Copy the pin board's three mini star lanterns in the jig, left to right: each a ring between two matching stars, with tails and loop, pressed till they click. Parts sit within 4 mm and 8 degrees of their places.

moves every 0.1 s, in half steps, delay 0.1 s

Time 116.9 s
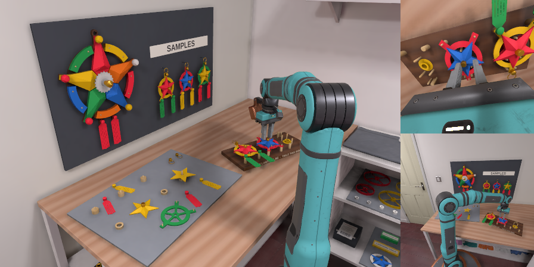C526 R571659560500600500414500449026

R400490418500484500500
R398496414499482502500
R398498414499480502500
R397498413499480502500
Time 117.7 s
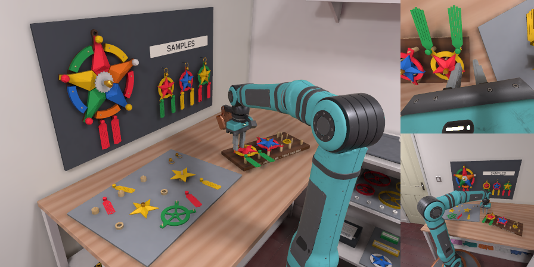C526 R534658530501600500427501432026

R397498414499480501500
R397502414499480501500
R399510416499480501500
R407524422498484501500
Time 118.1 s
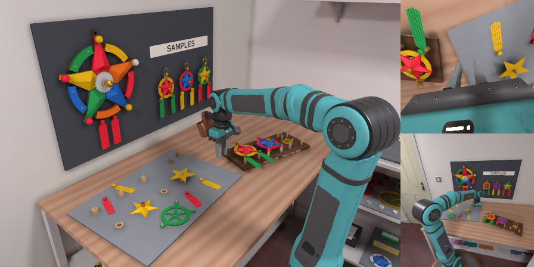C526 R515658515501600501436501423026

R419538434498488501500
R443546455498492501500
R467548472
R486542488
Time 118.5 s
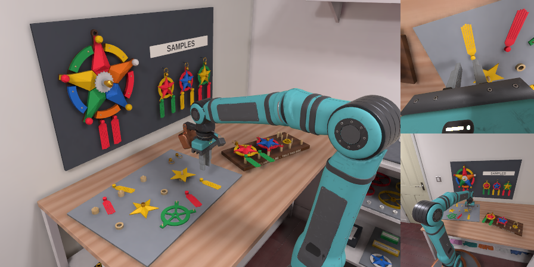C526 R501666504501600500443501418026

R495536493
R500522497
hold
hold
